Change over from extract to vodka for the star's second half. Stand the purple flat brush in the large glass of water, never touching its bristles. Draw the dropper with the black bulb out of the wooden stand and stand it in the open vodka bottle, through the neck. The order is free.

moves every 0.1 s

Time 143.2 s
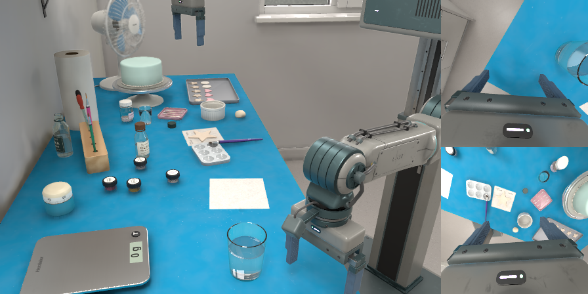C526 R480559563500600500439500579110e524452623 L544621378500600500439500579110e616572433

R502498500 L501499500
hold
R503500499499500500500
R504502497497501500500
R506505494494502499500
R507508491491504498500
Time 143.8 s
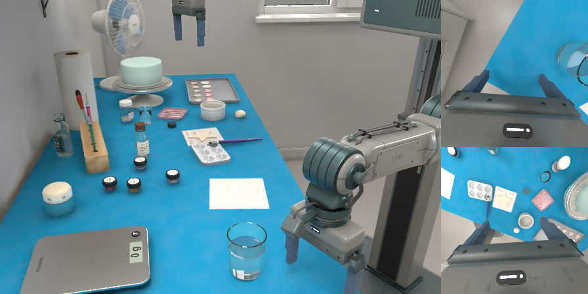C526 R480560562501600498440502580110e524453624 L544621378500600500439500579110e616572433

R509510488488505497500
R510512485485507497500
R511513481482508497500
R512514478480510496500
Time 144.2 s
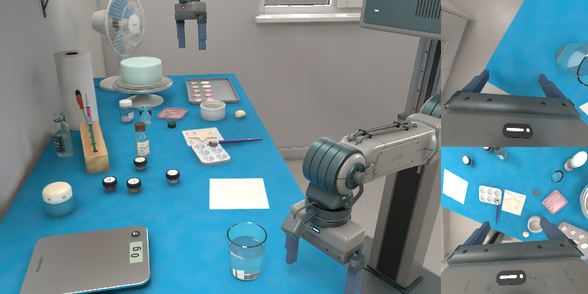C526 R482564557503599483445516582110e524459629 L544621378500600500439500579110e616572433

R513514475477511496500
R514513472475513495500
R513511470473515495500
R511508469471517494500
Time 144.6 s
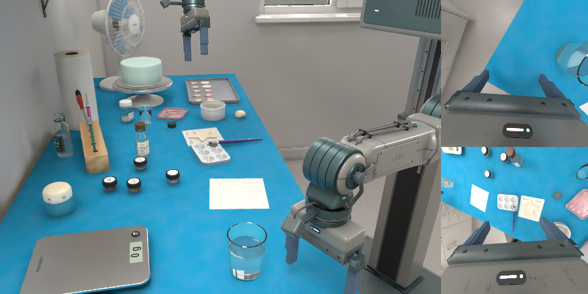C526 R485568550504592462455536582110e526471637 L544621378500600500439500579110e616572433

R509505469470519494500
R507502469468521493500
R505499470467524492500
R502496473467526492500
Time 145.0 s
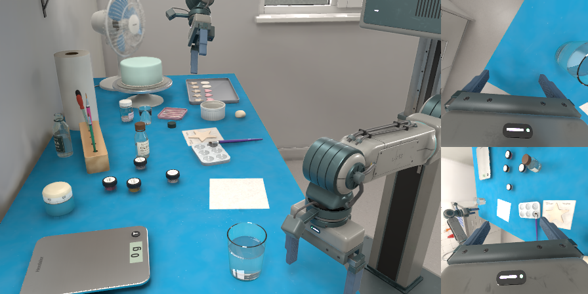C526 R487571539498572431478567571110e529488646 L544621378500600500439500579110e616572433

R499494477467528491500
R496493482467530490500
R493494488467532488500
R491495494468533487500
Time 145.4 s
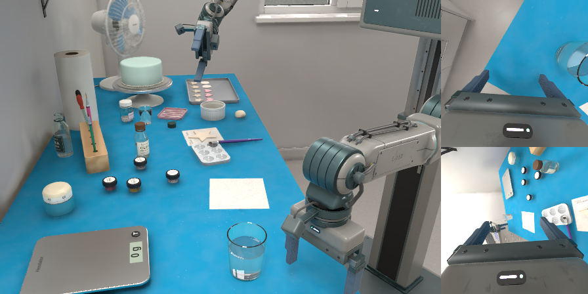C526 R486570532479545413505589545110e538510654 L544621378500600500439500579110e616572433

R489498500469535486500
R488501505470536484500
R489506510471536483500
R492512515473536481500
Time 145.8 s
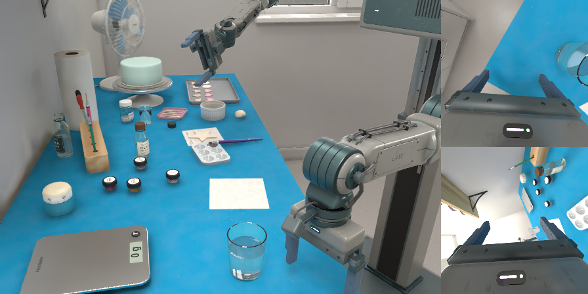C526 R482570532455524414527595512110e550534656 L544621378500600500439500579110e616572433

R495518519475536480500
R499524521476536478500
R503530522478535476500
R509535521479534475500
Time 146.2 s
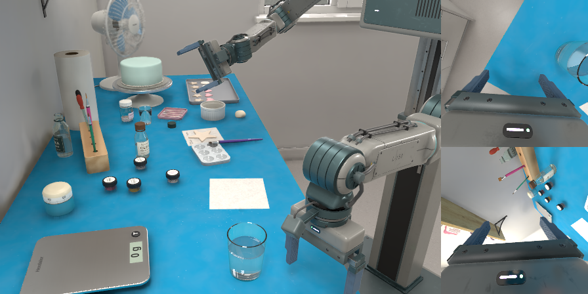C526 R480577538426516435546583468110e566556652 L544621378500600500439500579110e616572433

R515539519481532474500
R521542516482530474500
R526543513484528473500
R531544509485526473500
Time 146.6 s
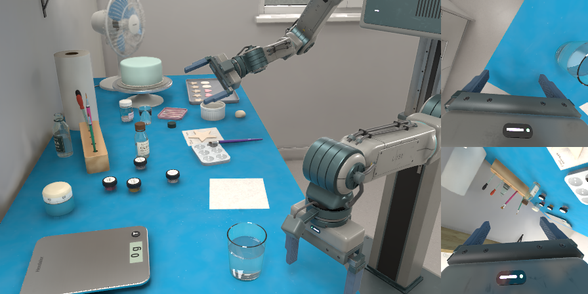C526 R485590544414527458550559437110e583574642 L544621378500600500439500579110e616572433

R534543505486523473500
R538541500487521473500
R540538497488519474500
R541535494489517475500
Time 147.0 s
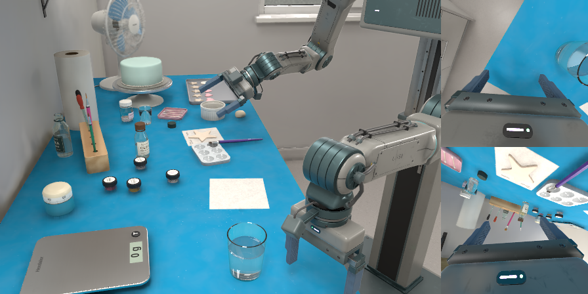C526 R496603545416547473546534418110e598585630 L544621378500600500439500579110e615572433

R541531491490514476500
R540527489491512478500
R538523488492510480500
R535519488493509482500
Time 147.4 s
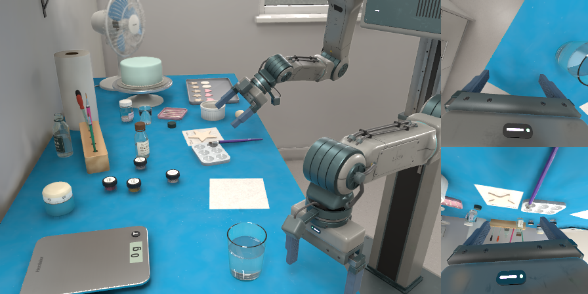C526 R508613542426564479539515409110e609591619 L544621378500600500439500579110e615572433

R531515488494507484500
R527512489495506487500
R523509491496504489500
R518507493497503492500
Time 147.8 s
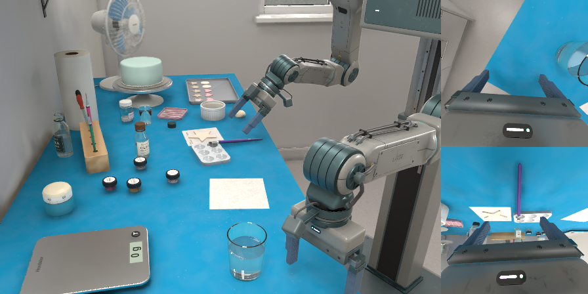C526 R516617538434573480534505406110e616594611 L544621378500600500439500579110e615572433

R513504495498502494500
hold
hold
hold
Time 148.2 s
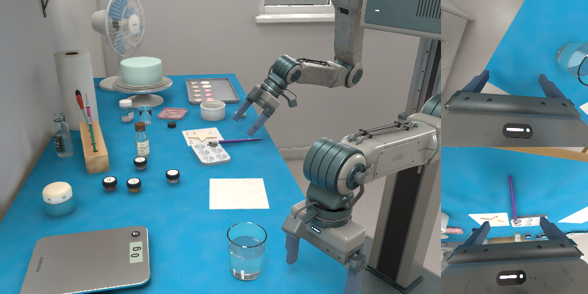C526 R520618536439576480532500405110e618594609 L544621378500600500439500579110e615572433

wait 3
R502498501
hold
hold
R501498501
hold
hold
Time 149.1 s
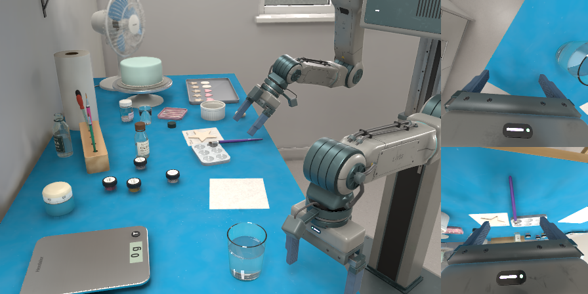C526 R520618537439577480532500405110e618594609 L544621378500600500439500579110e615572433

R501499500500500500460
R501499500500500500460
R501499500500500500460
hold
R501499501500500500460
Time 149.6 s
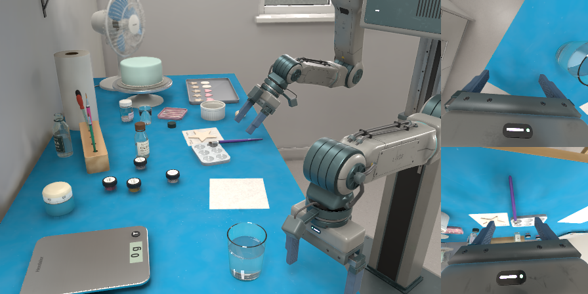C526 R520618537439577480532500405086e618594609 L544621378500600500439500579110e615572433

R501499501500500500460
R501499501500500500472
hold
hold
R500503500
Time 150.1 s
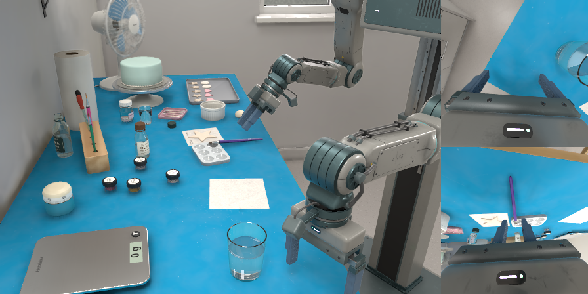C526 R520618537439577480532500405030e618594609 L544621378500600500439500579110e615572433

R500509500
R499517500
R500522500
R500522500
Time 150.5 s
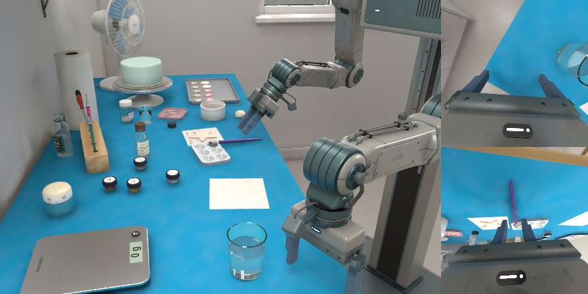C526 R520622537439577480532500405030e619594609 L544621378500600500439500579110e615572433

R501521500
R501516500
R501512500
R501507500
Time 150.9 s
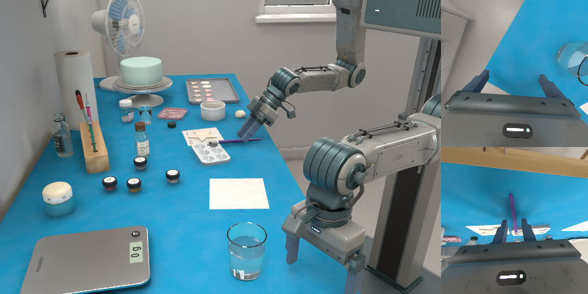C526 R519628537439577480532500405030e620594608 L544621378500600500439500579110e615572433

hold
hold
R501499500500500500477
hold
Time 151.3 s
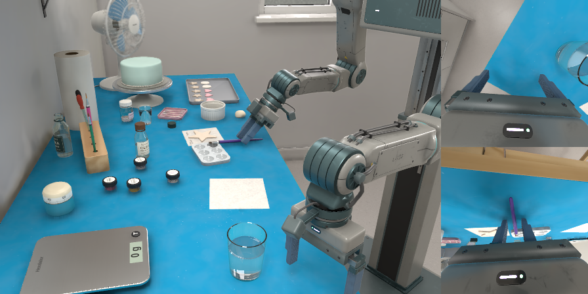C526 R520630536439577480532500405030e620594608 L544621378500600500439500579110e615572433

hold
R500499501
hold
hold
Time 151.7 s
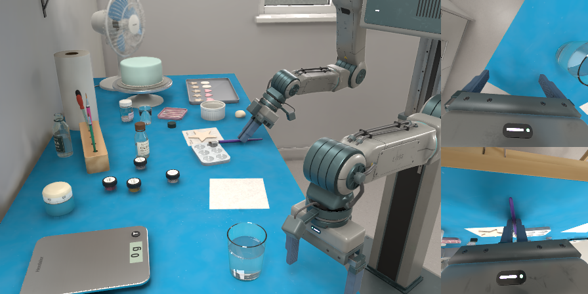C526 R519630537439577480532500405007e620594608 L544621378500600500439500579110e615572433

hold
R501499500
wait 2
R501492500
R501483500
R501469499499501499500
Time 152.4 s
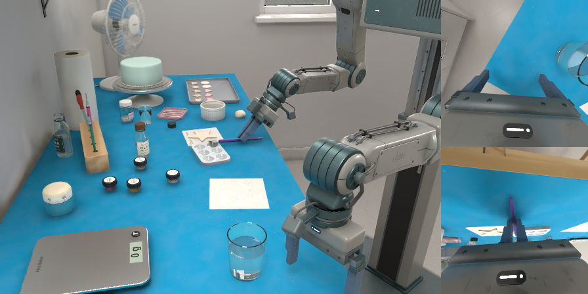C526 R519628536439577480532500405007e620594608 L544621378500600500439500579110e615572433

R501460496498501498500
R500456485495503494500
R499457474492505490500
R498461463489507485500
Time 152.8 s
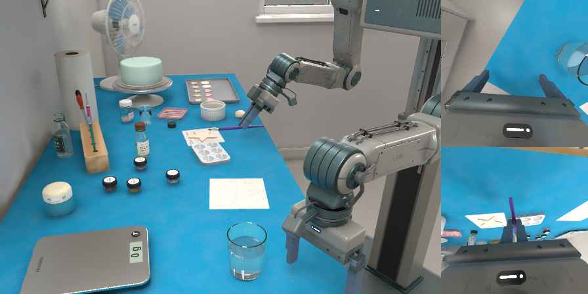C526 R519618534441578479530496405007e615596605 L544621378500600500439500579110e615572433

R498466456487509482500 L501499500
R498469453487509480500
R499471452486510480500
R499472452486509480500
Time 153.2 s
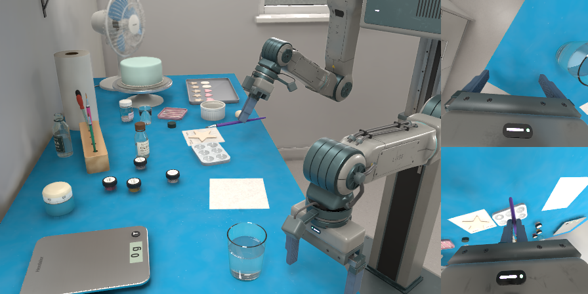C526 R518606519456585472517477404007e602601588 L544621378500600500439500579110e616572433

R499473452486509479500
R499474451486509479500
R499475451487509479500
R499476451487509479500
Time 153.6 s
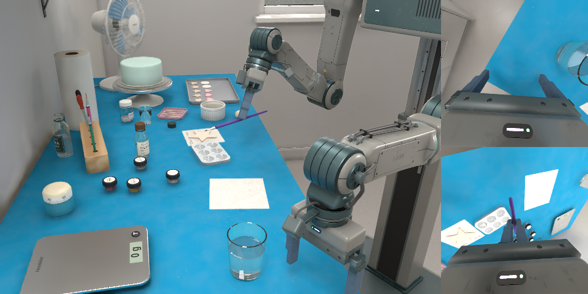C526 R518599506470588463503462407007e590602572 L544621378500600500439500579110e616572433

R499477452487509479500
R498478452487509479500
R498479452487509479500
R498481452487509479500
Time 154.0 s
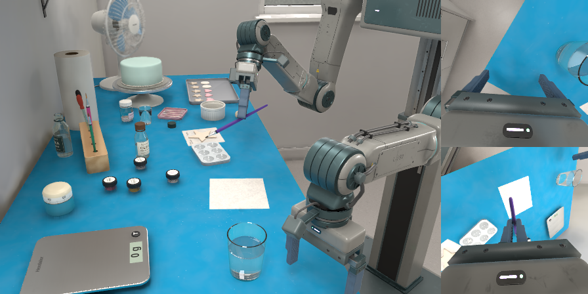C526 R517592489488587452482450415007e580599559 L544621378500600500439500579110e616572433

R498482452487508478500
R499483452487508478500
R498483452488508478500
R498484452488508478500
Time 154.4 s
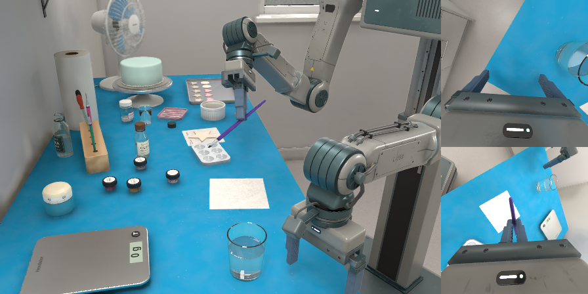C526 R516587474503581441462446425007e572596550 L544621378500600500439500579110e616572434

R498485452488508478500
R498487452488508477500
R498488453488507477500
R498489452489507477500
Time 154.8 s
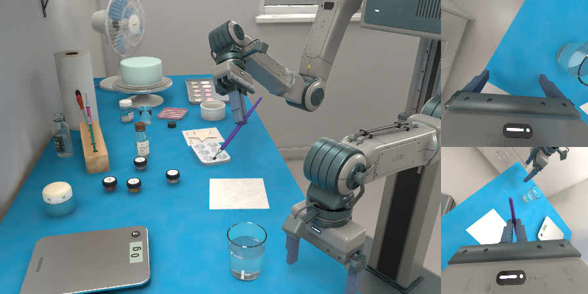C526 R515584460514572432445448434007e567592543 L544621378500600500439500579110e616572434

R497490452489507477500
R497491452489507477500
R497492452489507477500
R497494453490506477500
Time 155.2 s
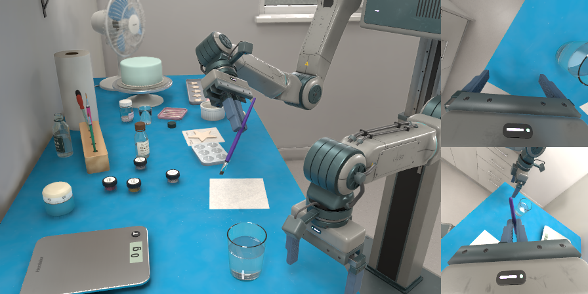C526 R513581443526556422427458445007e564588536 L544621378500600500439500579110e616572434

R497495452490506476500
R496497452491505476500
R495498452491505476500
R495498452491505476500
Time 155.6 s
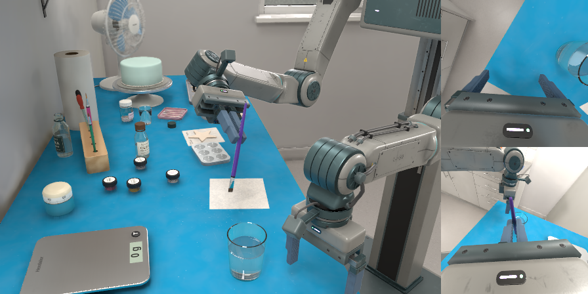C526 R512580430534542416417472452007e561584529 L544621378500600500439500579110e616572434

R495499453491505476500
R496500456491505478500
R496500460492505480500
R497500468494504484500
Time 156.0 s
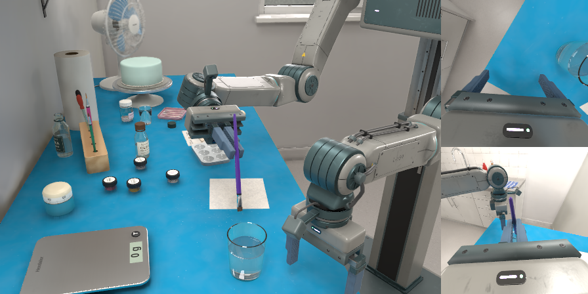C526 R510580415538525411410490459007e557578523 L544621378500600500439500579110e616572434

R498499477495503488500
R498499487497502493500
hold
R500498499
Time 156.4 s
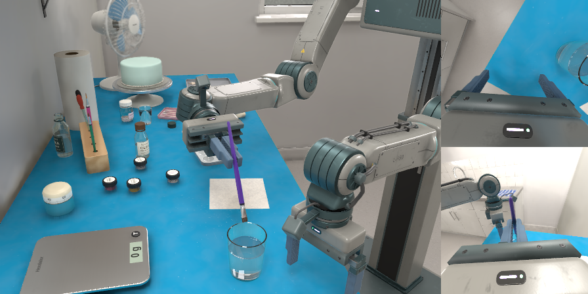C526 R509581407538515409408500462007e555575519 L544621378500600500439500579110e616572434

hold
hold
R502505500
R502513499
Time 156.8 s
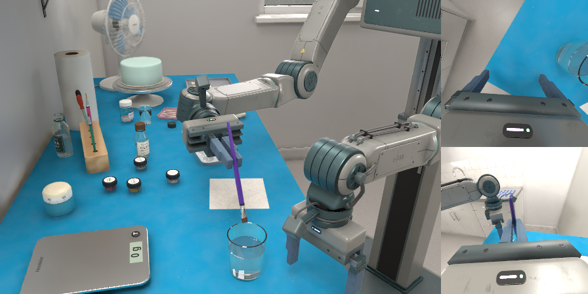C526 R509581407538515408407500462007e555575519 L544621378500600500439500579110e616572434

R503524498
R503533496
R504539496
R504541495
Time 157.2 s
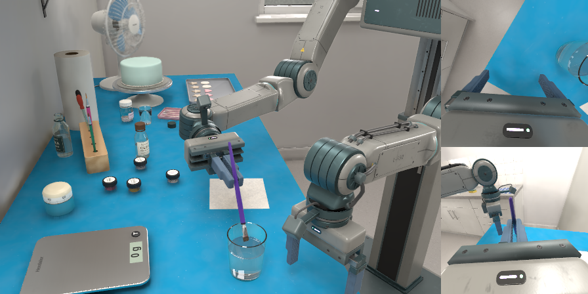C526 R510592405538514409408500462007e555574519 L544621378500600500439500579110e616572434

R504539496
R503533496
R503526498
R503520499
